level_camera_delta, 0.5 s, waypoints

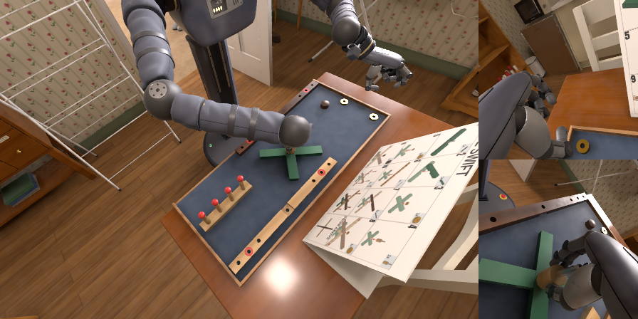R 84 586 405, 0 100 0, 31 0 95, 23, tips 15 28 124, 24 66 125, 6 67 125, -9 40 59, -21 40 54. L 387 518 531, 22 93 -28, -93 29 23, 22, tips 16 -21 107, 17 -72 108, 6 -43 74, -10 -40 66, -21 -39 59. Base. Camera 659, -12 85 52, 99 14 0

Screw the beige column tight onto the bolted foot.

R499503499500590500485t503531487i497483495m499484494r499502497l500502497 L500500500i500500500m500500499l501500499
